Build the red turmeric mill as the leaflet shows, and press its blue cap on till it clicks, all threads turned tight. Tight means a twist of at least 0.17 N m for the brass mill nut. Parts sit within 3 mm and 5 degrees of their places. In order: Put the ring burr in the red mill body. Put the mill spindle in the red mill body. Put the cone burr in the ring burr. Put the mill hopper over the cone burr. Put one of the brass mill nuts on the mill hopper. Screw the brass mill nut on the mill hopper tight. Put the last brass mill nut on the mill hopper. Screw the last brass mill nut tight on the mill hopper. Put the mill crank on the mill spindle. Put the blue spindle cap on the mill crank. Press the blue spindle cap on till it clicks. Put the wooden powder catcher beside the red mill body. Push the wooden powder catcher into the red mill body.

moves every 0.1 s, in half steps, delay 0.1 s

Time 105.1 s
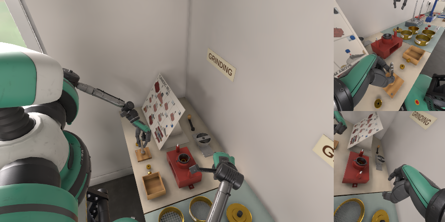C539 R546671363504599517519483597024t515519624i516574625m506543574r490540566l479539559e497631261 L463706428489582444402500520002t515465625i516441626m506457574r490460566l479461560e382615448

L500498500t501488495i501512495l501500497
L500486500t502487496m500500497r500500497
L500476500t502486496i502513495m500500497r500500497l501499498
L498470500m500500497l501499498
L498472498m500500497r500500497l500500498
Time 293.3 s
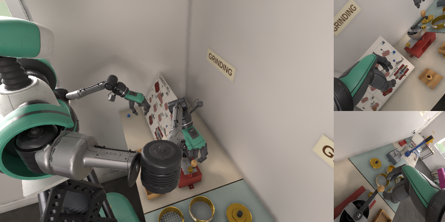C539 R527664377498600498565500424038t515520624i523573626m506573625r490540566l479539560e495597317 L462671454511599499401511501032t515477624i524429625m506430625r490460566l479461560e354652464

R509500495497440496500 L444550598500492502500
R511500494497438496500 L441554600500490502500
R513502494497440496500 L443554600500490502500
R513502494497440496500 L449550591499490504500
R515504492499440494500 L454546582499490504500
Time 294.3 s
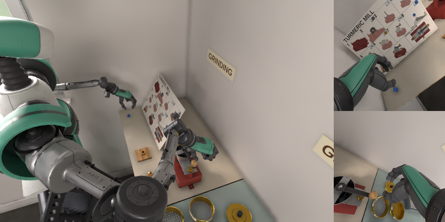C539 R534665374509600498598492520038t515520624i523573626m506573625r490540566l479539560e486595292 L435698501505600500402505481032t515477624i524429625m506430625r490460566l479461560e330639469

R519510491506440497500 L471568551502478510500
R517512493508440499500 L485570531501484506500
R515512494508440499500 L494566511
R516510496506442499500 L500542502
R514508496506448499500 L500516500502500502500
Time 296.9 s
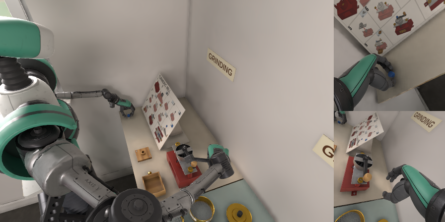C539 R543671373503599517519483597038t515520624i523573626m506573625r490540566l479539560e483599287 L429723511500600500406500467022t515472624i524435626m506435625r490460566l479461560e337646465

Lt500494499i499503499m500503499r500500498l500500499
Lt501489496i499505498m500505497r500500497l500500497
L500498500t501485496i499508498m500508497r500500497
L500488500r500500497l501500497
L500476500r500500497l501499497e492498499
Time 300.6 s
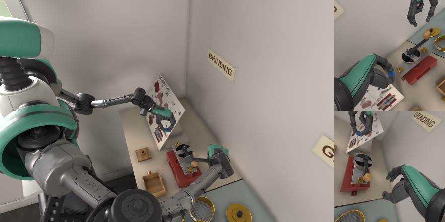C539 R543671373503599517519483597038t515520624i523573626m506573625r490540566l479539560e483599287 L500671420508599490401507491012t516466624i524439625m507438625r490458556l478458551e398649452

L567460421502512500500
L563466421504512501500e577452460
L551490435510510502500e565450474
L534518456513506504500e547456487
L517546479511504504500e525470502
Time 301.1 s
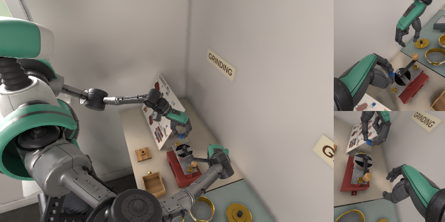C539 R543672373503599517519483597038t515520624i523573626m506573625r490540566l479539560e483599287 L515665403505600495400505501012t516466624i524439625m507438625r490458556l478458551e416638444

L505554493e508482515
L500542502e500492514
hold
hold
hold
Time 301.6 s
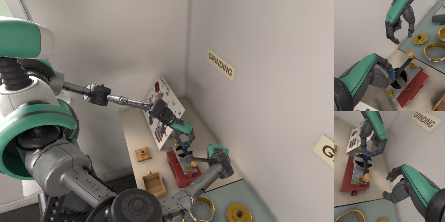C539 R543671373503599517519483597038t515520624i523573626m506573625r490540566l479539560e483599287 L517674401504600498400504502012t516466624i524439625m507438625r490458556l478458551e417635445

L502502498502500502500
L504506497507500503500e512484498
hold
L502500500
hold
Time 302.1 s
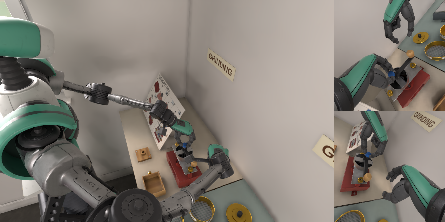C539 R543671373503599517519483597038t515520624i523573626m506573625r490540566l479539560e483599287 L518675401502600501400502502012t516466624i524439625m507438625r490458556l478458551e419633445

hold
L500502500
L500504500e505492505
L500506500e505488509
L500504500e505488509
L500504500
hold
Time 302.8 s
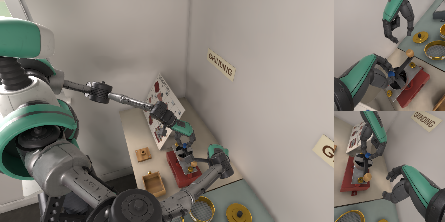C539 R543671373503599517519483597038t515520624i523573626m506573625r490540566l479539560e483599287 L518676401502600501400502502012t516466624i524439625m507438625r490458556l478458551e419631446

hold
hold
hold
hold
hold
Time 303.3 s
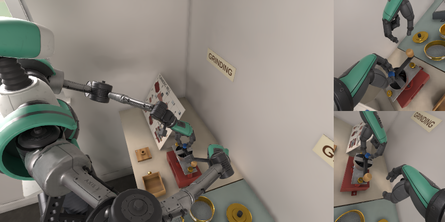C539 R543671373503599517519483597038t515520624i523573626m506573625r490540566l479539560e483599287 L518676401503600501400502502012t515466624i524439625m507438625r490458556l478458551e420631447

hold
hold
L498504500t501485494i499508497m499508497r500499500l500500501
L498510502t501485495e503494506
Lt500495498i499502499m500503499r500500501l501500500
L500502502t500501500i500499500m501499500r500501500l500500499
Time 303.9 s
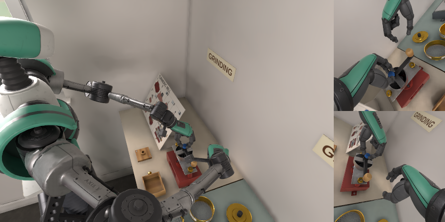C539 R543671373503599517519483597038t515520624i523573626m506573625r490540566l479539560e483599287 L517677401502600501400502502012t516466624i524440625m506438625r490457556l478458551e419631447

Lt500502500i500498500m501498500
Lt500502500i500497500m500498500
Lt500502500i500497500m500498500
Lt500504500i500496500m500496500
Lm500497500r500501502l501501502
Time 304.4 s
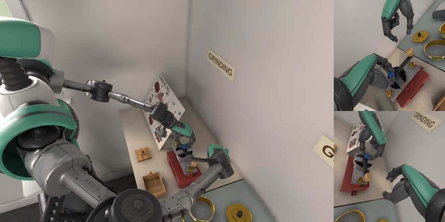C539 R543671373503599517519483597038t515520624i523573626m506573625r490540566l479539560e483599287 L518677401503600501400503502018t515469624i524436625m507435625r490458556l477458550e420630447

Lt500503500r500501506l501501503
Ll501502506
L500498500500500502500t500502500l501502504
L502490500501500506500t500501501i500499501r500500502l500500502
L504480499499500508500r500500502l501501503e514476500
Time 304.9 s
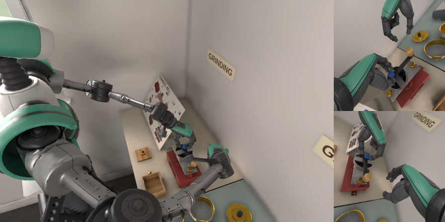C539 R543671373503599517519483597038t515520624i523573626m506573625r490540566l479539560e483599287 L517677402502600501400501502025t515473624i524434625m507433625r490459562l479461556e420630447

L502482500r500500502l500500502e512478502
L500492500r500500502
Lr500500502l500500502
Lt500496500i499504500m500503500
Lt500494500i499507500m500505500
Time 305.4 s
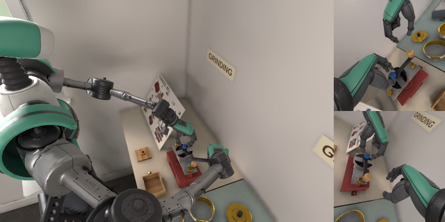C539 R543671373503599517519483597038t515520624i523573626m506573625r490540566l479539560e483599287 L518675401498600501400498502026t515473625i524433626m507433625r490459565l478461559e422627447

hold
Lt500495499i500507499m500505500
Lt500495499i500506499m500505500
Lt500496500i500504500m500505500
Lm500504500
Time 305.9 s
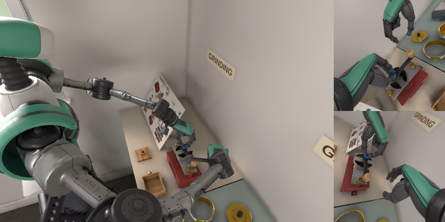C539 R543671373503599517519483597038t515520624i523573626m506573625r490540566l479539560e483599287 L518675401498600501400498502008t515465624i523443625m507440625r490459566l478461560e422627447

Lt500497499i500501499m499502499
Lt501490496i499505498m499505497r500500498l501499498
Li499504498r500500497
Lt500494498m500505498l501500497
L500508500t500498500i500502500m500503499r500500497l500500498
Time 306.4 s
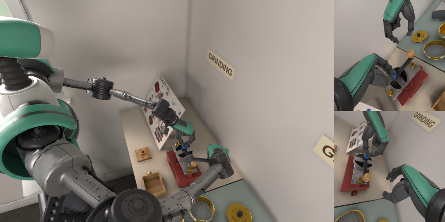C539 R543671373503599517519483597038t515520624i523573626m506573625r490540566l479539560e483599287 L518674401499600501400499502000t515459622i523446624m506443624r490459564l479460558e422627447

L500516500e502496502
L498522500e503492506
L498526500e501494506
L498530502500500502500e501498504
L498534502e500498502
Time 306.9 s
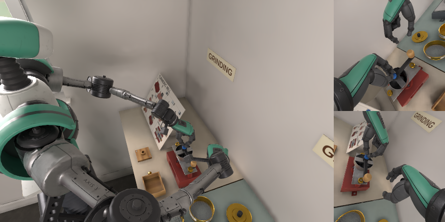C539 R542671373503599517519483597038t515520624i523573626m506573625r490540566l479539560e483599287 L518675401500600501400500502000t514459623i523447624m506443624r490459561l479461556e423625448

L498538502e500498502
L498540502l500499499e498500500
Lr500499499e498506498
hold
R506504499500500500500
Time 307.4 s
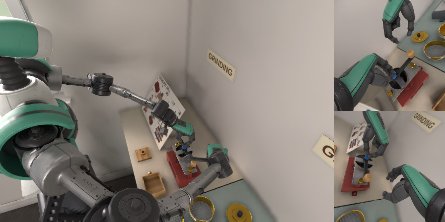C539 R542671373503599517519483597038t515520624i523573626m506573625r490540566l479539560e483598287 L518675401500600501400500502000t514459622i523447625m506443624r490459561l478460555e423622449

hold
hold
L498530500
L498518500e501494506
L498510500e503486508
L498504500t501499500e503486508
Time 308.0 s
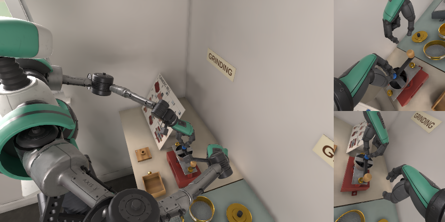C539 R542671373503599517519483597038t515520624i523573626m506573625r490540566l479539560e483599287 L518675401500600501400500502000t514459622i523447625m506443624r490459561l478460555e424621450

L498502500t501503500i500496500m500499500r500500501l501501501e502492502
Lt501510502i501490501m500493501r500501503l500500502
Lt500515502i501486501m500489501r500501505l500500502
Li500489501m500490501l500500502
Ll500500502
